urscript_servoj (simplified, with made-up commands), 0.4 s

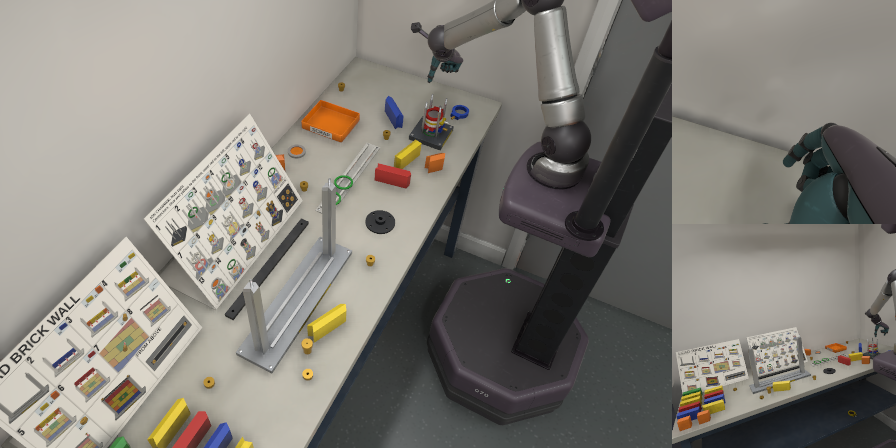R joints 34 36 15 97 115 -47 -52, 521 -304 131, 21 -4 -98, -19 -98 0, 41, tips 15 8 124, 15 85 125, 7 43 74, -10 40 66, -21 40 59. Torso joints 689. Base. Camera -4 1250 1258, 33 -56 -76, -86 -51 0
servoj([0.5967, 0.6344, 0.2546, 1.7002, 2.0065, -0.8223, -0.9012])
rq_move(145)
set_thumb([0.015, 0.008, 0.124])
set_index([0.015, 0.085, 0.125])
set_middle([0.007, 0.043, 0.074])
set_ring([-0.010, 0.040, 0.066])
set_little([-0.021, 0.040, 0.059])
set_torso([0.689])
set_base([0.000, 0.000, 0.0000])

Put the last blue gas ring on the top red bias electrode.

servoj([0.6973, 0.5192, 0.1604, 1.9535, 1.5822, -0.3561, -0.7828])
set_index([0.015, 0.086, 0.125])
set_little([-0.022, 0.040, 0.058])
